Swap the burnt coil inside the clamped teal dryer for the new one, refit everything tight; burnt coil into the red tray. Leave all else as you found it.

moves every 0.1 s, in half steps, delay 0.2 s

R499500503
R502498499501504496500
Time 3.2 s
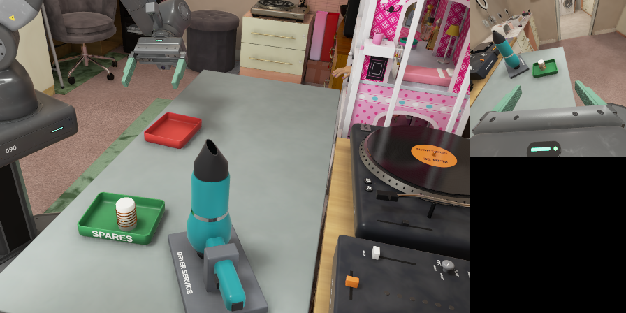C532 R457594470486546412403510521110e416491519

R504494494499510492500
R508486487501520483500
R514478479501528472500
R519468468501540464500
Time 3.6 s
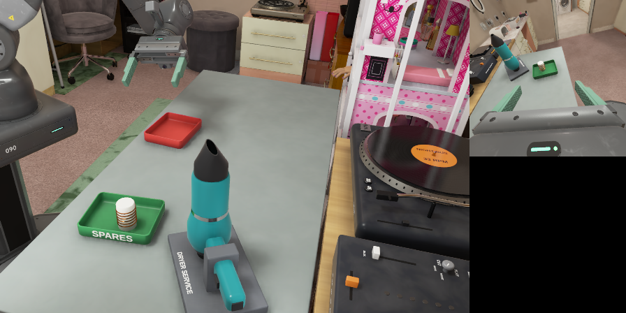C532 R458592468482547414406517529110e416491517

R523460461500550456500
R527458453500556449500
R528458451498560448500
R528460451496562451500
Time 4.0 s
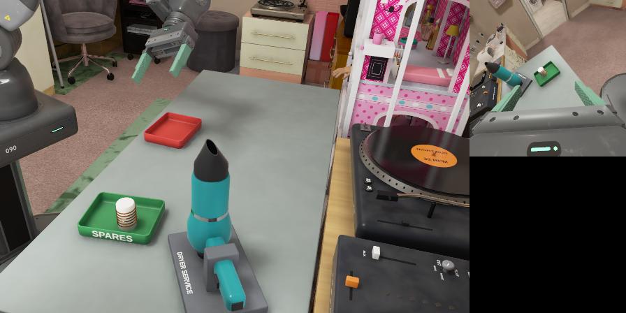C532 R463584459469556423432544559110e414488508

R530464450496564451500
R529468448494564451500
R530472446493564454500
R530476446494566456500
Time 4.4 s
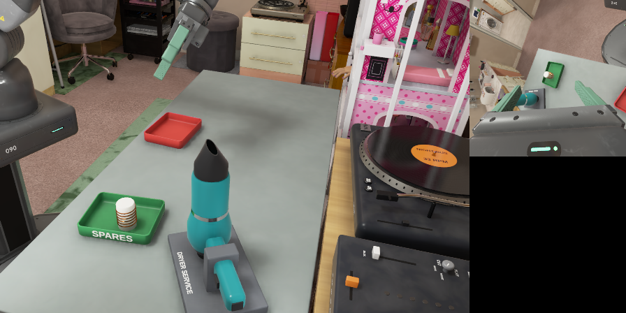C532 R470575447459568439488562577110e415489499

R530478444494568456500
R532482443492568458500
R531484441493568460500
R531488441494570462500
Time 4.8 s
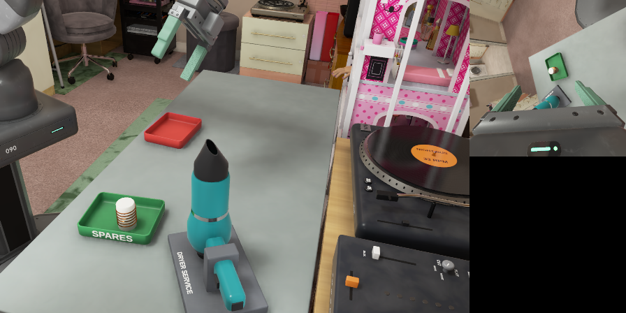C532 R477570433456580458547560565110e419491490

R530492439492572463500
R532496437492572465500
R531498435495572466500
R530500431495572466500
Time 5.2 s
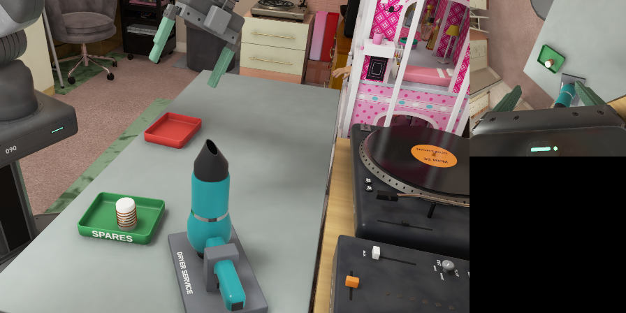C532 R484568419463590476587543523110e424497479

R527504430496572468497
R527506430498574467500
R527508428500574468488
R523510431501568470500
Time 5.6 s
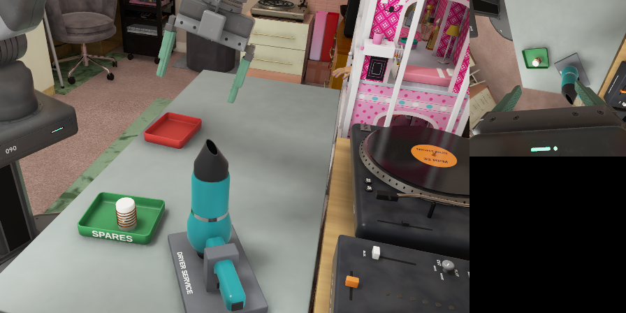C532 R490568402477597491593519469110e427503466

R520512439500562475482
R515508451500550481500
R511506463501538485500
R505506477501526489500
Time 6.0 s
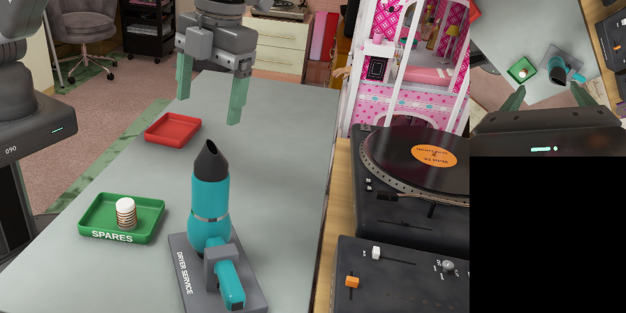C532 R495570387494600499571504430092e429510455

R503504489500516494500
R501504497501508496500
R499504503499502498497
R497502505500500500497
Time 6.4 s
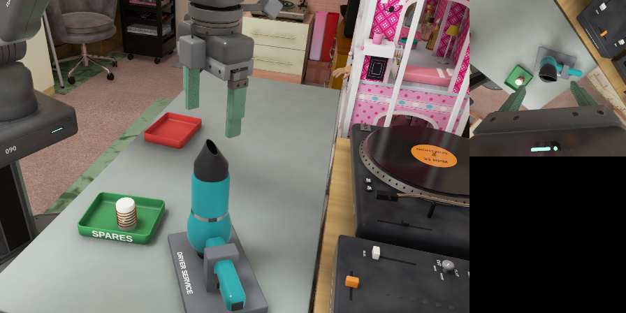C532 R496571383500600501560501420092e429512452

R498500507500500500497
hold
hold
hold
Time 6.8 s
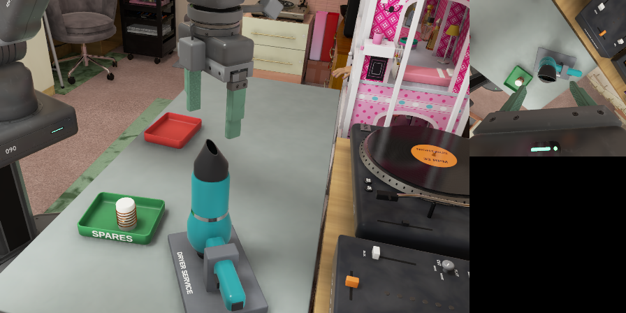C532 R496571383500600501560501420089e429512452

R498512507498508501500
R498522507498516501500
R500530506500524500500
R500538506500532500500
R498542507500534500500
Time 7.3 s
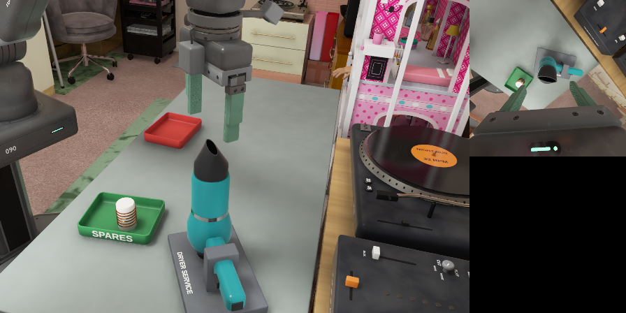C532 R497574383500600500553500415089e429512452

R498542507497534499500
R498540507497536499500
R500540506500536500497
R499542504500536500500
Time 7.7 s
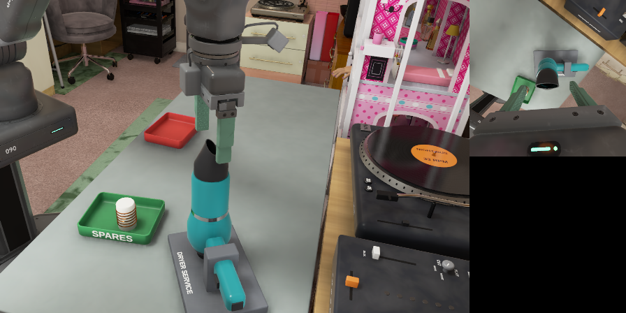C532 R497583383500600500530500404089e429512453

R497544505500536500495
R497542505500534500500
R499540504498534501500
R499538504498532501500
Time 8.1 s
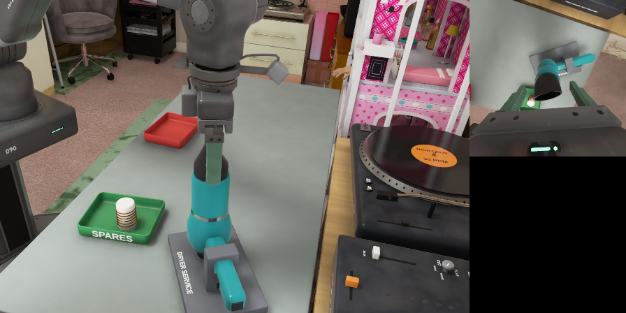C532 R497592383500600500502500400089e430514452

R499534504499528498500
R497524505500520500500
R497514503500514500500
R499508504
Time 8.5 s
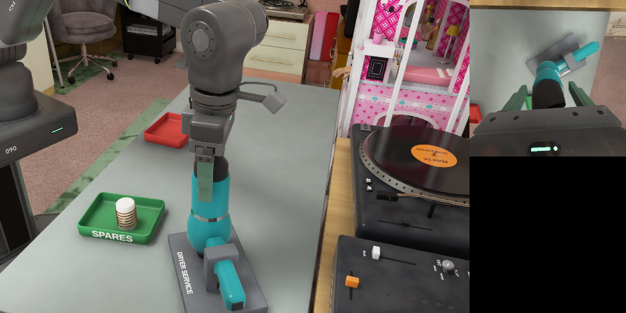C532 R497600383500600500479500402084e431516451

hold
hold
hold
hold
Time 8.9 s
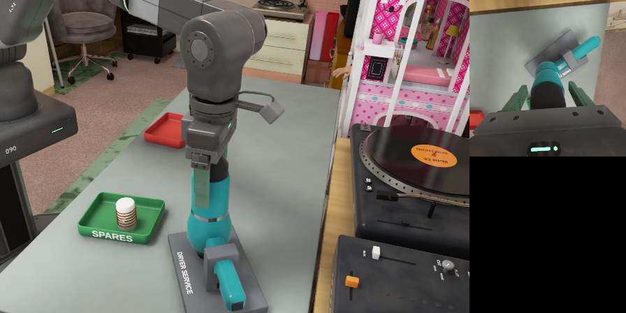C532 R497601383500600500475500403084e432516451

R497500505
R496500508
hold
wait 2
R499500504498500501485
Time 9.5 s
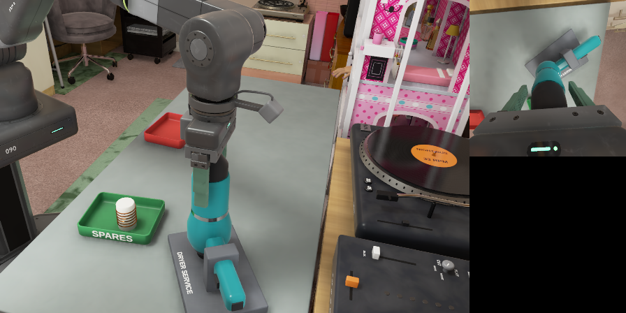C532 R497601384500600500475500403084e431516451

R499500504498500501469
hold
hold
hold
hold
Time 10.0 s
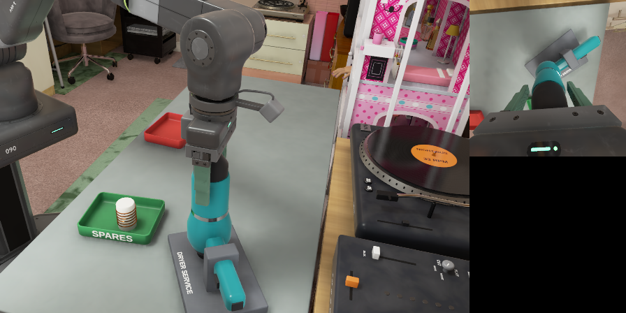C532 R497601383499600499475499403060e431516451

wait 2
R500502506500498500500
R500504506500490500500
R500504506500470500500
R500504506500446500500
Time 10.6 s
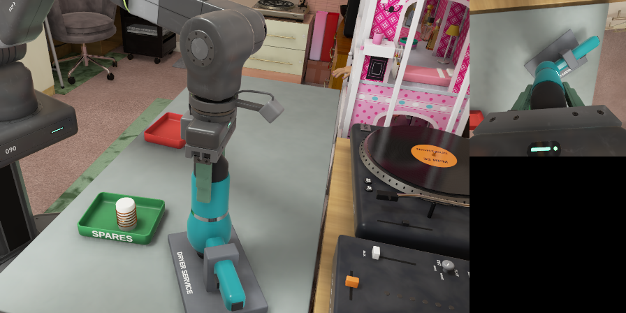C532 R497601383499600499477499403060e431516451

R500504506500422500500
R500504506500402500500
R500502506500394500500
R500502506500394500500
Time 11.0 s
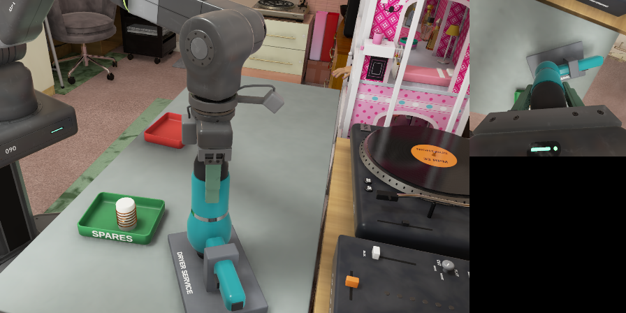C532 R497601383500600499531499405060e431516451

R500502506500396500500
R500500506500396500500
R500500506500394500500
R500500506500394500500
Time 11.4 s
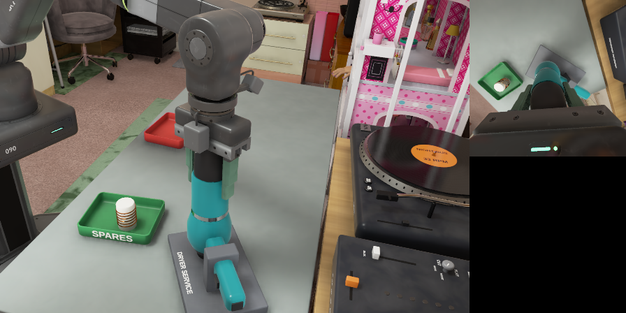C532 R497601383500600499589499455060e431515451

R500500506500394500500
R500500506500394500500
R500500506500396500500
R500500506500396500500
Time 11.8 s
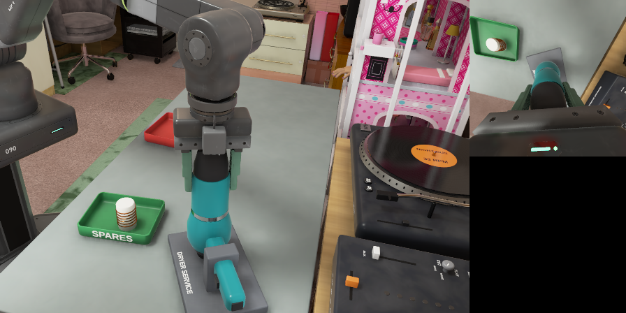C532 R497601383501600500595499532060e431515451

R500500506500394500500
R500500506500394500500
R500500506500396500500
R500500506500396500500
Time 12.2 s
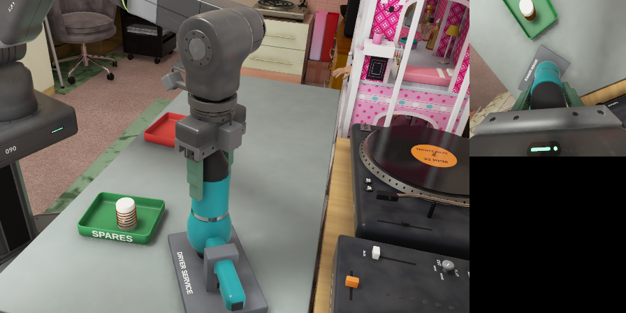C532 R497601383501600501544499590060e431516451

R500500506500394500500
R500500506500394500500
R500500506500394500500
R500500506500396500500
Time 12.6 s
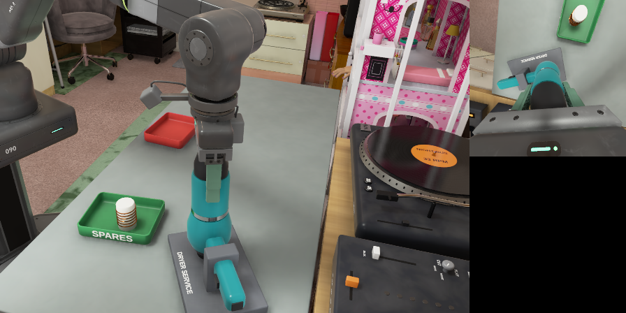C532 R497601383500600501467499594060e431516451

R500500506500396500500
R500500506500394500500
R500500506500394500500
R500500506500394500500
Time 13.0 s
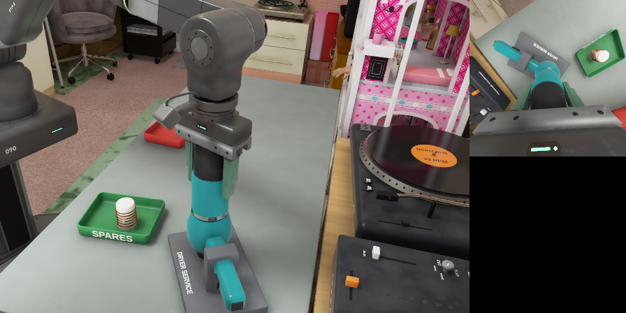C532 R497601383499600501410499543060e431516451

R500500506500394500500
R500500506500398500500
R500500506500416500500
R500500506500436500511
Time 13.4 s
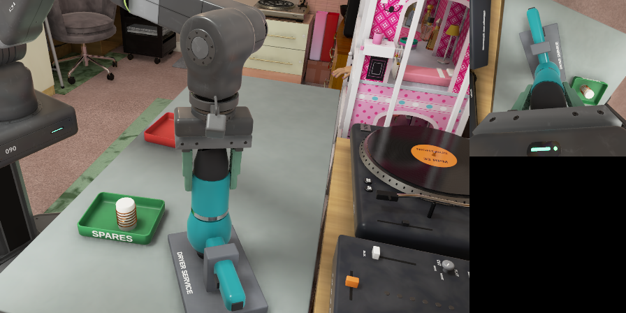C532 R497600383499600500406499467060e432516451

R500500506500464500500
hold
hold
hold
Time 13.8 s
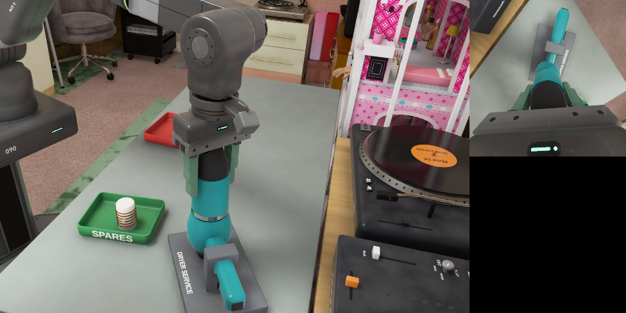C532 R497600384499600500420499440071e432516451

hold
R497500503500504500500
R497500505500524500500
R499500504500550500500
